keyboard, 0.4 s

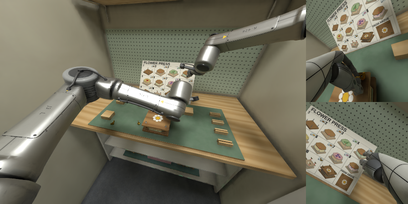R 218 268 587, -5 98 22, 27 -20 94, 37, tips 31 105 101, 28 155 104, 5 162 115, -19 156 106. L 76 383 456, -4 100 6, 28 7 -96, 0, tips 18 -42 122, 19 -60 124, 7 -48 68, -11 -47 60. Base. Head 1 34. Camera 455, 0 56 83, 100 0 0

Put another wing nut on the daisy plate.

L> r2 z9 thumb -1 12 0 index -1 -11 0 middle 0 1 7 ring 0 3 6
